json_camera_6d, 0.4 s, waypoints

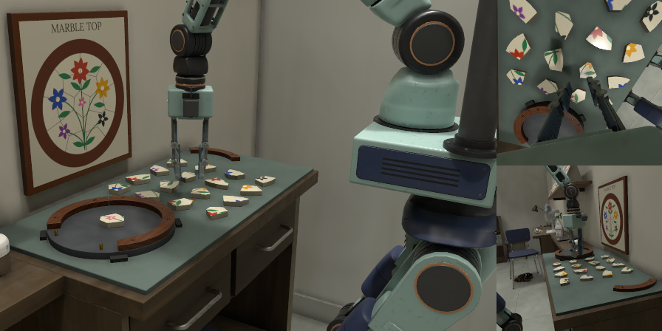R -131 6 1222, -4 95 31, 99 0 13, 38. Base. Camera 468, 4 -95 -31
{"arm": {"position": [-0.131, 0.006, 1.222], "rotation": [-0.127, -0.308, 0.943, 0.991, 0.002, 0.134], "gripper": 0.038}, "base": [0.000, 0.000, 0.000]}

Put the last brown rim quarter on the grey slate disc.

{"arm": {"position": [-0.109, -0.037, 1.360], "rotation": [-0.475, -0.294, 0.830, 0.879, -0.111, 0.463], "gripper": 0.038}, "base": [0.000, 0.000, 0.000]}
